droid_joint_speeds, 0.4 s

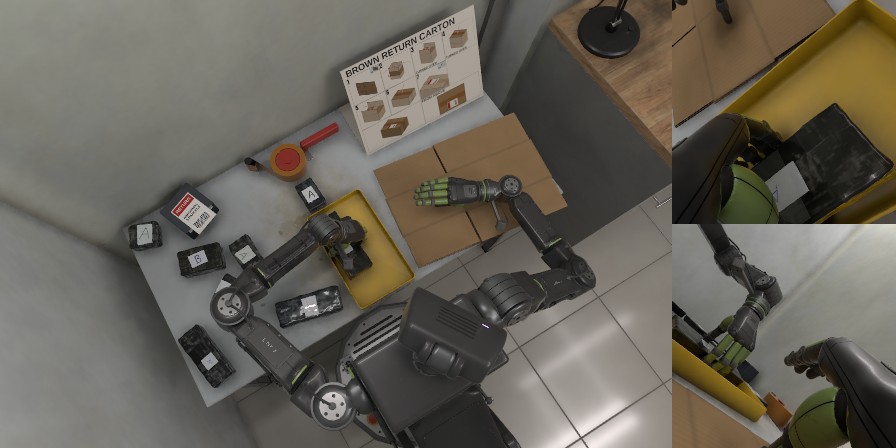R joints -19 49 15 103 144 -63 -101, 372 -275 73, 45 70 -55, 13 56 82, 96, tips 15 -13 122, 21 106 124, 4 106 125, -13 107 122, -28 104 102. L joints 88 22 -99 101 91 -61 -12, 394 -12 32, 0 28 -96, 1 96 28, 78, tips 15 4 124, 21 -89 126, 4 -89 125, -13 -87 122, -28 -87 110. Torso joints 301. Base. Camera 52 121 1482, 27 -9 -96, -51 -86 -6

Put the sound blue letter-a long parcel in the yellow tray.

[0.00, 0.00, 0.00, 0.00, 0.00, 0.00, 0.00, 0.00, 0.000, 0.000, 0.000, 0.000, 0.000, 0.000, 0.000, 0.000, 0.000, 0.000, 0.000, 0.000, 0.000, 0.000, 0.000, 0.00, 0.00, 0.00, 0.00, 0.00, 0.00, 0.00, 0.00, 0.000, 0.024, -0.007, 0.000, -0.031, -0.002, 0.000, -0.029, 0.000, 0.000, -0.032, 0.000, 0.002, -0.024, -0.009, 0.000, 0.000, 0.000, 0.000]
